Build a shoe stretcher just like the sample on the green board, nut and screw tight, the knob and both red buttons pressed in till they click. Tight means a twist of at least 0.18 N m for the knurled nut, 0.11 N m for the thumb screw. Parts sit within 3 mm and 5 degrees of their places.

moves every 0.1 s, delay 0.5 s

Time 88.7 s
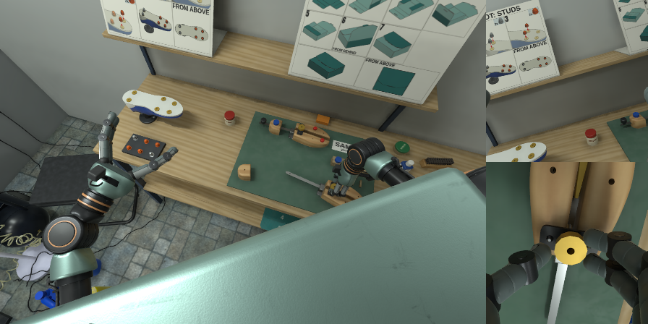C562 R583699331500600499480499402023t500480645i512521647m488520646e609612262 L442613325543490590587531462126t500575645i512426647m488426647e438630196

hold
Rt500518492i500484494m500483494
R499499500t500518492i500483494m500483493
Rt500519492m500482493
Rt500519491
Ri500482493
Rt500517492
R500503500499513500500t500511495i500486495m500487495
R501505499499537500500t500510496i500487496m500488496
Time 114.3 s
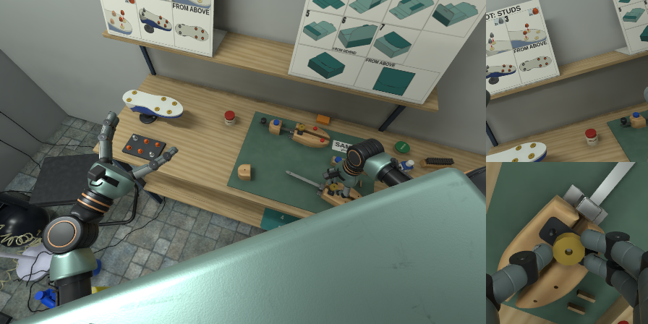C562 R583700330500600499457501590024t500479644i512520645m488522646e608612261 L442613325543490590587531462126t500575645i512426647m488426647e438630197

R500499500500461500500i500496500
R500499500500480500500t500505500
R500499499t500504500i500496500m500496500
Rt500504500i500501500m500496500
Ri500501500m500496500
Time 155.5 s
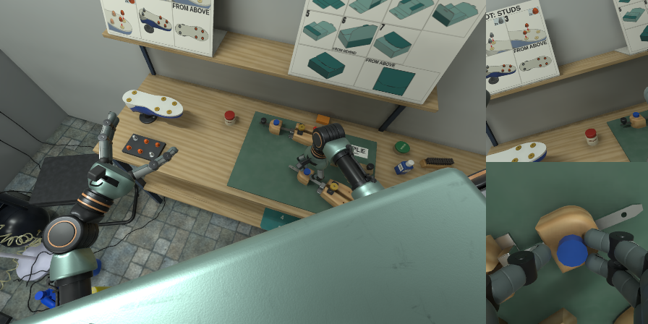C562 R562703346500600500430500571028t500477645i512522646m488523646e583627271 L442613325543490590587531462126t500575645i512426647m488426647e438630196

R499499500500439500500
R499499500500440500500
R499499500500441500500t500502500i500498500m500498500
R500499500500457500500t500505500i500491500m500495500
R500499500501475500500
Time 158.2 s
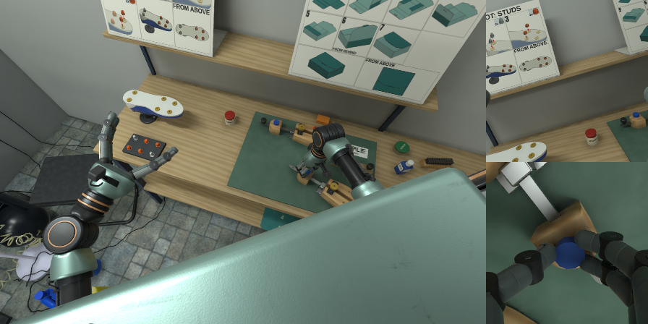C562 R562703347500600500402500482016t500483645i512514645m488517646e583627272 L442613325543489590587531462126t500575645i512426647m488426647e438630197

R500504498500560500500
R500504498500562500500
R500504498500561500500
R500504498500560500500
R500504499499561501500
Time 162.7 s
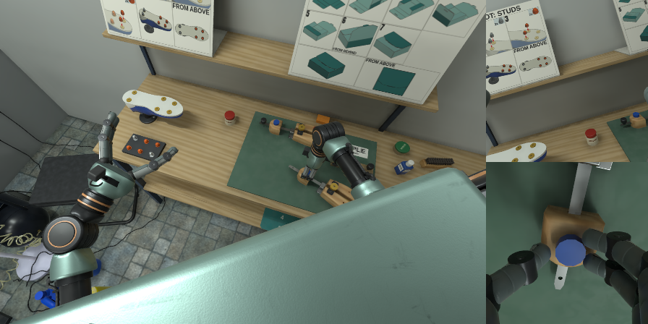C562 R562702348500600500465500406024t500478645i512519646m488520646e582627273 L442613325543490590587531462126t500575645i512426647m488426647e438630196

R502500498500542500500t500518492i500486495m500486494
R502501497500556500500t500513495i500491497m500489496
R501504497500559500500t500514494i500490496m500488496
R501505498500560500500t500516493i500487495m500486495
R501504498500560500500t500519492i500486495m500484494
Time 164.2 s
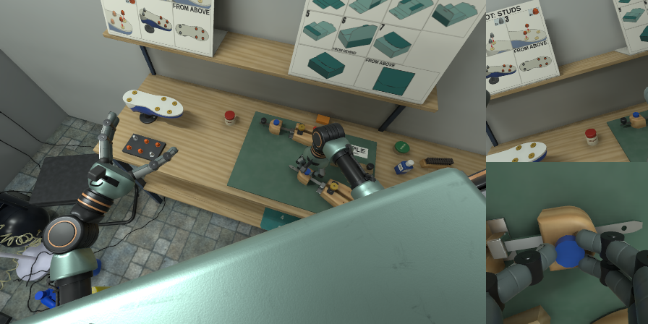C562 R562703347500600500433500575016t500483644i512515645m488516646e582627273 L442613325543489590587531462126t500575645i512426647m488426647e438630197

R500504499500559500500
R501504499500559500500
R501504499500559500500
R501504499500560500500
R501504499500561501500
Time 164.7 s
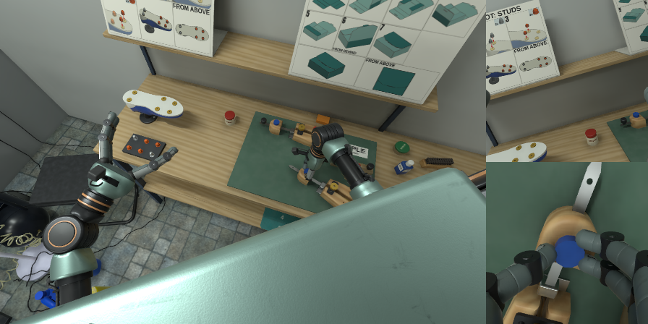C562 R561703347500600500544500590016t500483644i512515645m488516646e582627273 L442613325543489590587531462126t500575645i512426647m488426647e438630197

R501504499500560501500
R501503499499559500500t500518492i500487495m500485495
R501501499499546500500t500508497i500494498m500493498
R501498498500526500500t500499500i500501500m500501500
R500497498500493500500t500498500i500502500m500502500
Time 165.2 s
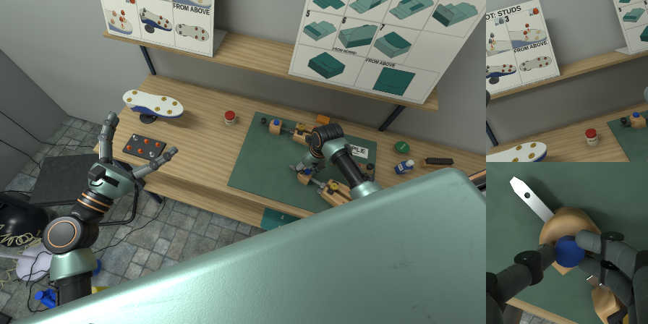C562 R561703348500600501600500506016t500483644i512515645m488516646e582627273 L442613325543489590587531462126t500575645i512426647m488426647e438630197

R500497498500463500500t500498500i500503500m500503500
R499498498500446500500t500497500i500503500m500503500
R499499498500440500500t500497500i500503500m500503500
R499499498500440500500
R500499498500441500500t500498500i500503500m500502500
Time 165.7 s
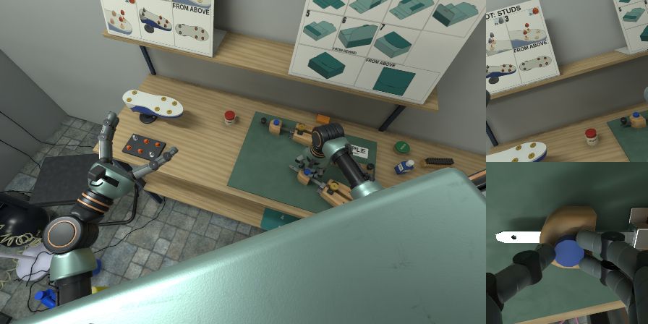C562 R561703347500600500587500451019t500481645i512517646m488518646e582627272 L442613325543490590587531462126t500575645i512426647m488426647e438630196

R501499498500441500500t500498500i500503500m500502500
R501499498500439500500t500498501i500503501
R501499498500440500500
R501499498500440500500
R501499499500441500500m500501500
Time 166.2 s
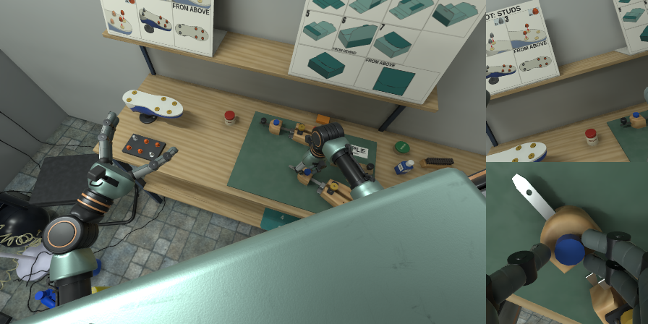C562 R561702347500600500588500548027t500477645i512521646m488522646e582627272 L442613325543490590587531462126t500575645i512426647m488426647e438630196

R501499499500440500500
R501499499500440500500
R501499499500440500500
R501499500500440500500
R501499500500441500500
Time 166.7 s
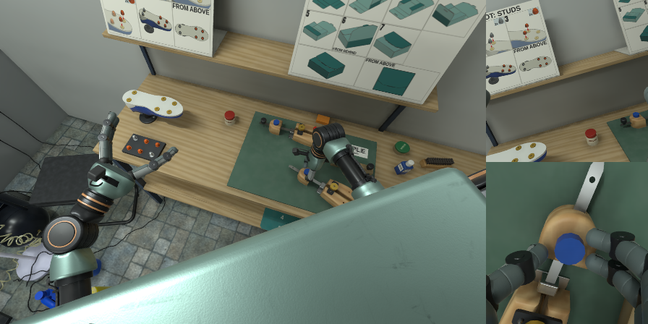C562 R561702346500600500500500600031t500475646i512524647m488523646e583627272 L442613325543490590587531462126t500575645i512426647m488426647e438630196

R501499500500440500500
R500499500500439500500
R500499501500440500500
R500499501500440500500
R500500500500440500500
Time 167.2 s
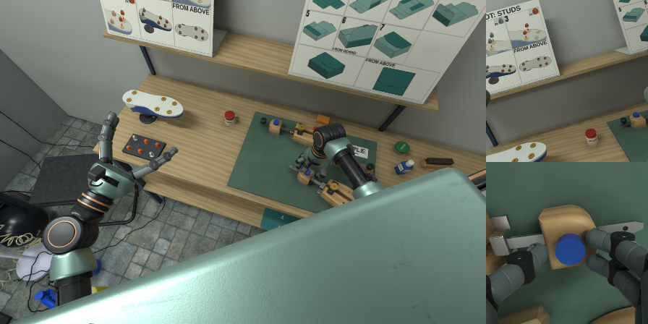C562 R562702347500600500413500549031t500475646i512524647m488524646e583627272 L442613325543490590587531462126t500575645i512426647m488426647e438630196

R499500500500439500500
R498499500500440500500t500501500i500499500
R499498500500454500500t500505500i500495500m500492500
R499499499501472500500m500491500
R500499499501488500500t500505500i500495500m500496500
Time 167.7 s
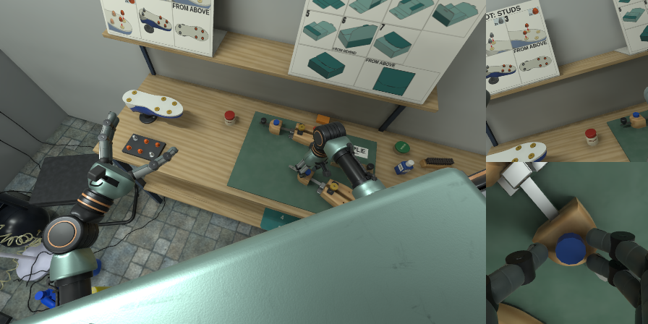C562 R562702347500600500410500457031t500475646i512524647m488524646e583627272 L442613325543490590587531462126t500575645i512426647m488426647e438630196

Rt500505500i500495500m500501500
Rt500501500i500499500m500499500
Rt500508497i500494498m500493498
Rt500514494i500489496m500488496
R501499499500515500500t500515493i500488495m500488496
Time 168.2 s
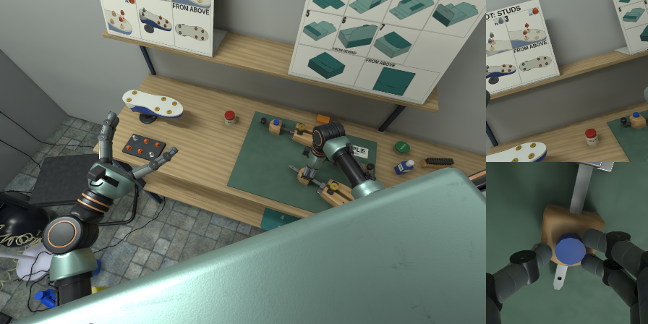C562 R562702347500600500467500405022t500480646i512519647m488518646e582627272 L442613325543490590587531462126t500575645i512426647m488426647e438630196

R502499498500538500500t500514494m500488496
R502500497500555500500i500489496
R502503497500560500500
R501504498500559500500t500517493i500486495m500486495
R501504498500559500500t500519491i500484494m500484494
R501504497500560500500t500520491m500483494
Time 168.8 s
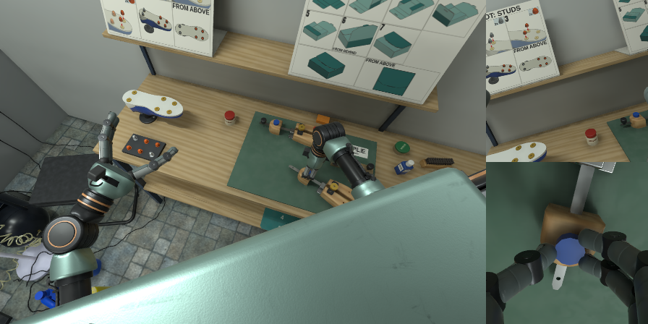C562 R562702347500600500462500408017t500483645i512517646m488517646e583627272 L442613325543490590587531462126t500575645i512426647m488426647e438629196

R501504497499561500500i500484494
R500504497499561500500
R500503497500560500500t500520491
R500503497500560500500
R499504498500560501500
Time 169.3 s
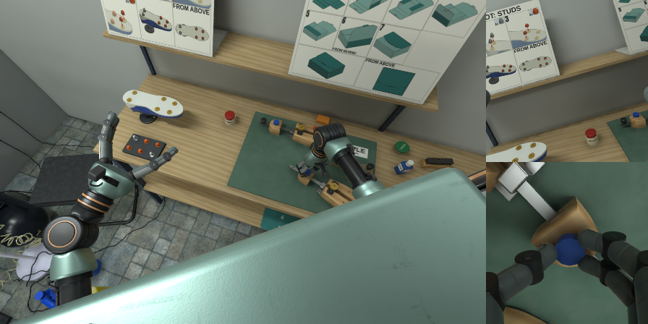C562 R563703348500600500401500483016t500483645i512517646m488516646e583627273 L442613325543489590587531462126t500575645i512426647m488426647e438630197

R499504498500561501500
R499503498500560500500
R499503498499560500500
R499504499499560500500
R499504499500560501500
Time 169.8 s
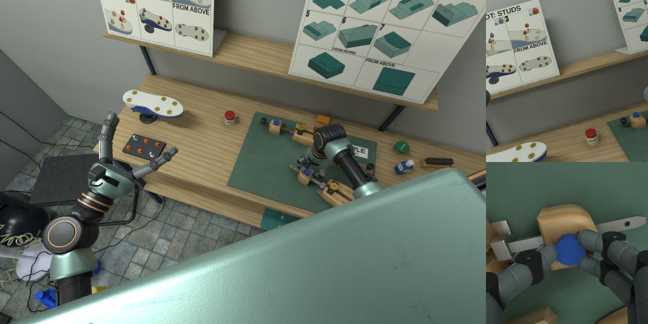C562 R562703347500600500447500585016t500483644i512517646m488516646e583627272 L442613325543489590587531462126t500575645i512426647m488426647e438630197

R499503499500560500500
R499503499500560500500
R499504500500561500500
R500504500500560501500
R500503500500560501500
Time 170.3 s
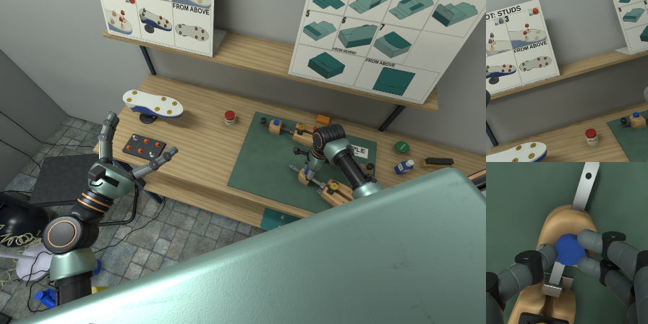C562 R562703347500600500539500592016t500483644i512516646m488516646e583627272 L442613325543489590587531462126t500575645i512426647m488426647e438630197

R500503500500559500500
R500502500499548500500t500510496i500492497m500492497
R500498500500530500500t500501500i500499500m500499500
R500497499500501501500t500498500i500501500m500501500
R500497498500469500500t500497500i500503500m500502500
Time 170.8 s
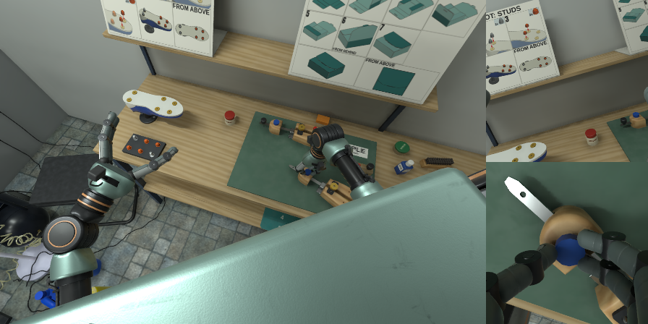C562 R562703347500600501600500499016t500483644i512516646m488516646e582627272 L442613325543489590587531462126t500575645i512426647m488426647e438630197

R500498498500448500500t500497500i500504500m500504500
R500498497500441500500t500496500i500505500m500505500
R500499497500439500500t500496500m500505500
R500499498500441500500
R500499499500439500500t500498500
